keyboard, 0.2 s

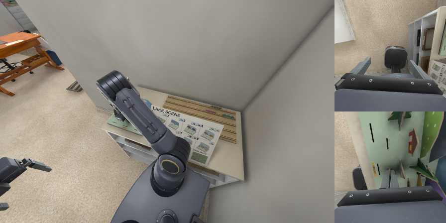R -302 716 474, 0 100 0, 35 0 94, 2. L -459 436 35, 0 100 0, 53 0 85, 110. Base. Head -58 52. Camera 1589, 0 79 62, 100 0 0

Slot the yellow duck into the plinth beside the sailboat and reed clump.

R> f6 w1 x2
